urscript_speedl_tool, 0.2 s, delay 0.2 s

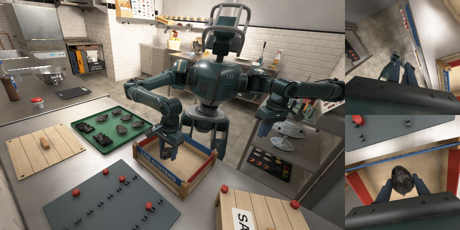R 16 457 465, 1 100 -1, -75 1 67, 54. L 417 377 531, 0 100 -1, -96 -1 -27, 14. Base. Camera 543, 4 51 86, 100 -8 0

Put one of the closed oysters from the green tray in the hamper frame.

speedl(in_tool([-0.002, 0.000, 0.092, 0.00, 0.00, 0.00]), a=5) # right
rq_move(144) # right
speedl(in_tool([0.000, 0.000, 0.000, 0.00, 0.00, 0.00]), a=5) # left
rq_move(223) # left
set_base([0.000, 0.000, 0.00])
